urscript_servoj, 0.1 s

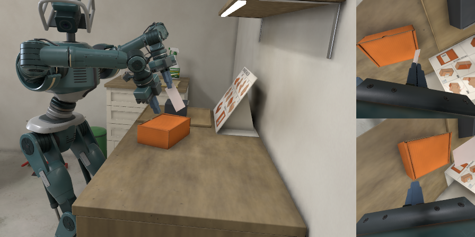R joints 111 42 -108 84 -56 64 35, 554 -148 160, 14 48 -87, -3 88 48, 0. L joints 124 22 -106 97 -82 82 46, 498 74 211, 37 9 -92, 38 89 24, 0. Torso joints 367. Base. Camera 1063 -1116 449, -38 88 -28, 91 41 5
servoj([1.9322, 0.7303, -1.8766, 1.4598, -0.9835, 1.1210, 0.6117]) # right
rq_move(255) # right
servoj([2.1605, 0.3889, -1.8515, 1.6977, -1.4299, 1.4362, 0.8098]) # left
rq_move(254) # left
set_torso([0.367])
set_base([0.000, 0.000, 0.0000])

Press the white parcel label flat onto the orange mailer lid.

servoj([1.8827, 0.6848, -1.8390, 1.3385, -0.8963, 1.1899, 0.5381]) # right
servoj([2.1599, 0.2769, -1.8649, 1.6707, -1.5022, 1.4395, 0.6241]) # left
rq_move(255) # left
